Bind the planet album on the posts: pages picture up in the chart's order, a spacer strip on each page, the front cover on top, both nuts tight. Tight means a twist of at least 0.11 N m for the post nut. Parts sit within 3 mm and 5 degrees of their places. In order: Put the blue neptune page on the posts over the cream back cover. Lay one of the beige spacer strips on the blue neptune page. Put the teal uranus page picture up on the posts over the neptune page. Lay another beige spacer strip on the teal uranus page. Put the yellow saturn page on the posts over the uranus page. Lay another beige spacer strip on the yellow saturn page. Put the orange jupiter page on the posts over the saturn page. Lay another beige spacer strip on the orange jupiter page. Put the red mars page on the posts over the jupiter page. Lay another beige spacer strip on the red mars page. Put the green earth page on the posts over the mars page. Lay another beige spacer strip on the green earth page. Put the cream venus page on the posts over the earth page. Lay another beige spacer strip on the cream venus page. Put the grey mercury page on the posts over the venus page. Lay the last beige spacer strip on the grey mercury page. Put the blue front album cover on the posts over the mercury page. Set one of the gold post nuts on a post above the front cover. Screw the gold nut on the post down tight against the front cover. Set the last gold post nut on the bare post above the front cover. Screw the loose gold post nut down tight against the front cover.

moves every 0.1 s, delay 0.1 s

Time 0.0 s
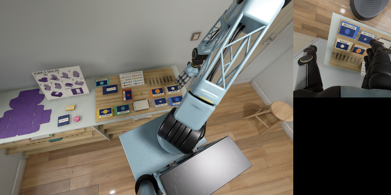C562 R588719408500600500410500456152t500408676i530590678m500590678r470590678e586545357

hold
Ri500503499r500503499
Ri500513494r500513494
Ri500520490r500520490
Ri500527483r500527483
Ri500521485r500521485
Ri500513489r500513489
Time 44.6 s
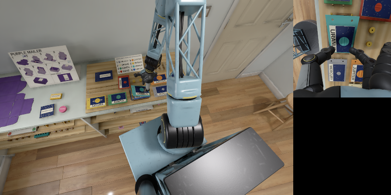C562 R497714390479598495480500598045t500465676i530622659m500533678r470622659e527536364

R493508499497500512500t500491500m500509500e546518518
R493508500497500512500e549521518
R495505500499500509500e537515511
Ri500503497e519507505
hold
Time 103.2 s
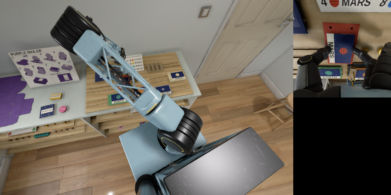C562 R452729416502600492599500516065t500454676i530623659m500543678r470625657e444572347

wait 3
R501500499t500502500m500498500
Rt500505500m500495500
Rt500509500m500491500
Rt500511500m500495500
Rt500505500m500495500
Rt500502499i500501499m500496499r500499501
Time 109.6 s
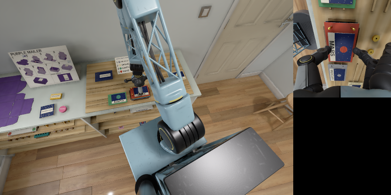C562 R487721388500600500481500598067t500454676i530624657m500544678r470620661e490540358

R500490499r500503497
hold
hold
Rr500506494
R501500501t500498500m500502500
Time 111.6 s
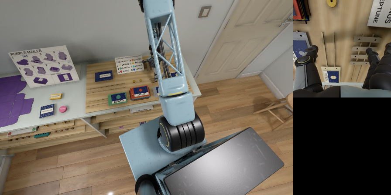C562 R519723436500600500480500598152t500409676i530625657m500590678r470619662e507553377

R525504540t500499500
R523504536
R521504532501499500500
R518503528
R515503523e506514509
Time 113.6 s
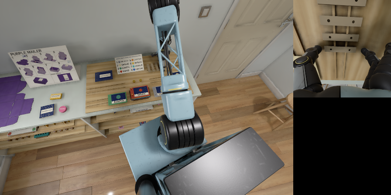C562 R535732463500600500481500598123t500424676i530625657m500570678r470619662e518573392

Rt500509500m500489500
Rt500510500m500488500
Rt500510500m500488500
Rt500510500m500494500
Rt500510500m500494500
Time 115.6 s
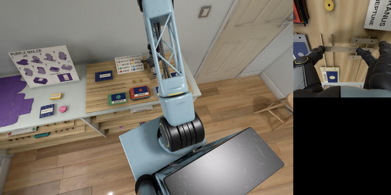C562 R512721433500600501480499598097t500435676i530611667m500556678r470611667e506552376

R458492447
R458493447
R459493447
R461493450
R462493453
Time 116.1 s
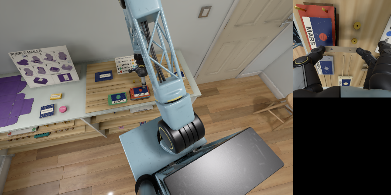C562 R490717405500600501481499598097t500435676i530610667m500556678r470610668e492542361

R467494458
R472495464
R479497473
R485497482
R492498490
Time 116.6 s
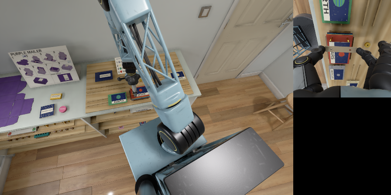C562 R476714386500600501480499598097t500435676i530610667m500556678r470610668e482536348

hold
hold
hold
hold
R496502500
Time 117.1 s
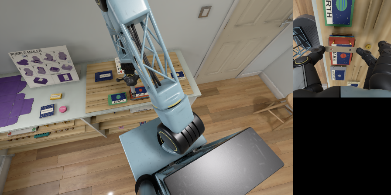C562 R474714384500600500480500598097t500435676i530610667m500556678r470610668e481535346

R492505500
R492508500
R495509500
R498509500
R500509500
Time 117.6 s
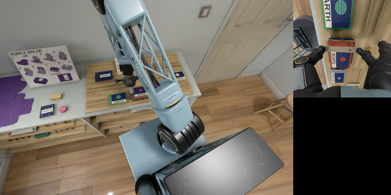C562 R471717384500600500480500598097t500435676i530610667m500556678r470610668e479538347

R500509500
R500507500
R500504500
hold
hold
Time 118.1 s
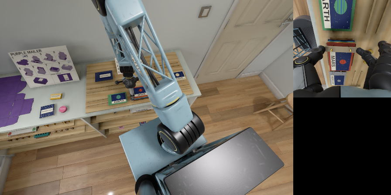C562 R471721384500600500480500598097t500435676i530610667m500556678r470610668e478541351

hold
R500506500t500502500m500497500
R500511500t500501500m500499500
R500512501t500499500m500501500
R500509501t500499500
Rt500499500m500501500
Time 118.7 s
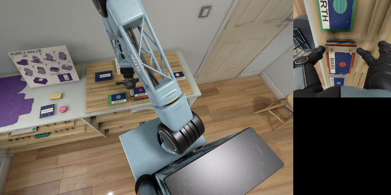C562 R471725384500600500480500598100t500434676i530610667m500557678r470610668e478544353

R500500499t500498500m500501500
R500495500t500495500i500501499m500505500r500501499
R499492499501498500500t500493500i500507495m500510500r500507495
R492491498500491500500t500491500i500510493m500513500r500510493
R484492495500483500500t500491500i500511493m500513500r500509493
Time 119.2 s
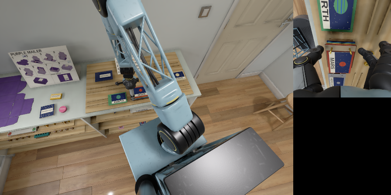C562 R471723384500600501478499598112t500429676i530614665m500564678r470614665e478543353

R476494493500474500500t500490500i500507495m500512500r500507494
R471496490500469500500t500489500i500504496m500511500r500505496
R467497489500465499500t500490500i500502498m500511500
R466499489500464499500t500490500m500510500r500502499
R466500489500463500500m500509500
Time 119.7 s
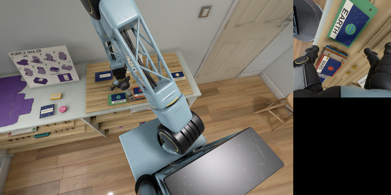C562 R456721380500600501431500573147t500414676i530624658m500584678r470624657e473541347

R468502489499463500500m500505500e490504495
R473503491500463500500t500498500e491505497
R476505491500464500500e493506501
R484506493500467500500e497506506
R490508495500470500500e499507508
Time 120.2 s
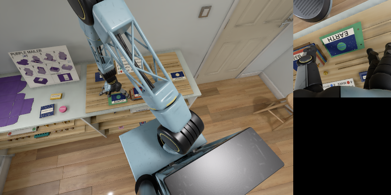C562 R442722375500600500401500513152t500407676i530624657m500591678r470625657e468544345

R495508497500476501500e501507509
R499507498499482501500
R501504499500491500500
hold
R500500499500500500500
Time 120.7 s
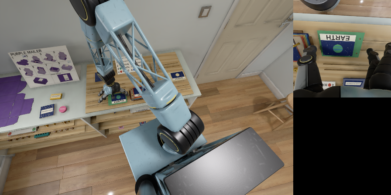C562 R440726373500600500402500480152t500407676i530624657m500591678r470625657e467547348

hold
hold
R497502499
R494504498
R494505499
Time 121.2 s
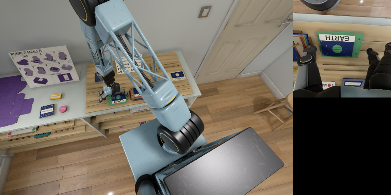C562 R439726373500600500402500480152t500407676i530624657m500591678r470625657e467547349

R497505500
R499508500
R499510500
R497508500
R496503499
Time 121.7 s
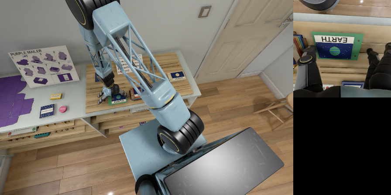C562 R438730373500600500402500480152t500407676i530624657m500591678r470625657e464550349

R495501498
R495500499
R498498500
R501496500t500503502
R506498501
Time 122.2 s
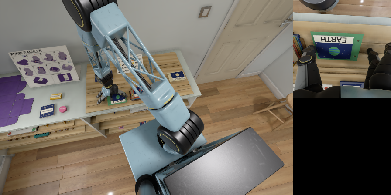C562 R436730373501600500402501480152t500406675i530624657m500591678r470625657e463551349

R509502501t500501501
R507507501
R503509501t500500499
R500506501
hold
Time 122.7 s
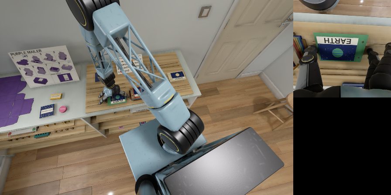C562 R439732373500600500402500480152t500407676i530624657m500591678r470625657e464552351

R500501500
hold
Rt500503501m500498500
R500501500t500507501m500494500
Rm500491500
Rt500506500m500494500
Rt500506500m500494500
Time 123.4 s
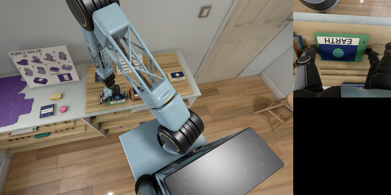C562 R438732373500600500402500480152t500410675i530624657m500587678r470625657e464552351

R500500500m500495501
R500499500t500502502i500499501m500494502
R500495500t500503502i500495504m500493503r500497503
R501490500t500505502i500494505m500492502r500495504
R501480502i500493505r500494505
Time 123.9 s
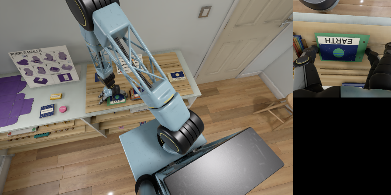C562 R439732373500600500402500480148t500412675i530623658m500584678r470624658e464552351

R502471504i500494505r500495504
R507464506i500495504r500494505
R513462509i500496503
R521466512i500495503r500497502
R529473514r500500499
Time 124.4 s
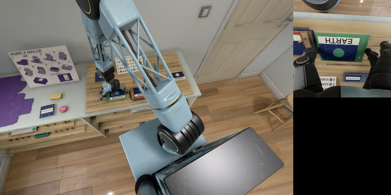C562 R442715376500600501402500480147t500413676i530613666m500584677r470615665e477537345

R538483516t500504501r500501499
R546491518r500497502
R552500520
R555506520
R552510518
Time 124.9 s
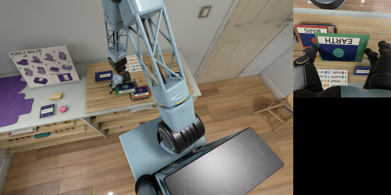C562 R462708385500600500402500480148t500413675i530610667m500584677r470612667e492533349

R548512516e523506518
R538511512e516506515
R527508509
R514504504
hold
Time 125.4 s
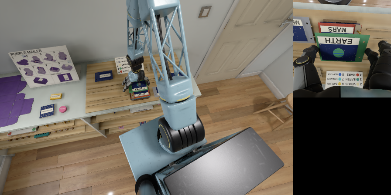C562 R485714392499600500402500480148t500413675i530610667m500583677r470611668e504535359

hold
hold
R501501497
R502503493
R502506488
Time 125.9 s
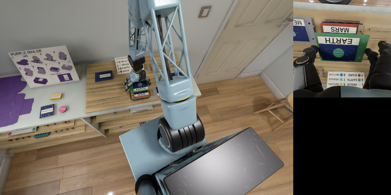C562 R486714392500600500402500480148t500413675i530610667m500583677r470611668e504535359

R502508486
R502508490
R501508495
R500508499
R500507501
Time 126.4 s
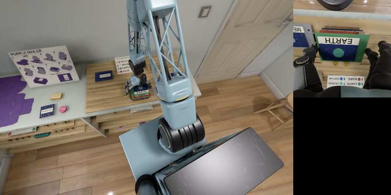C562 R487718387500600500402500480148t500413675i530610667m500583677r470611668e502537360

R500507500
R500507500
hold
R500501500
hold
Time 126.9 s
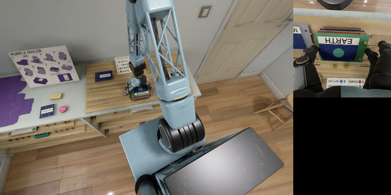C562 R487722387500600500402500480148t500413675i530610667m500583677r470611668e501540363

hold
R500504500t500503501m500495501
R500508500t500501501m500498501
R500509500t500499500m500501500
R500507500
